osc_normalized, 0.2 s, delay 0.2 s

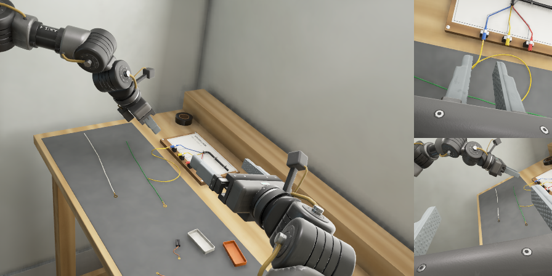R 602 -232 295, 17 98 -7, 95 -18 -27, 110. L 759 190 112, 60 -7 -80, -12 -99 0, 26. Camera 100 -673 738, 61 60 -51, 75 -65 14

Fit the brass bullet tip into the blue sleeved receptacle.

[0.000, 0.000, 0.000, 0.000, 0.000, 0.000, -1.00, -0.004, 0.002, 0.009, 0.000, 0.000, 0.000, 0.53]
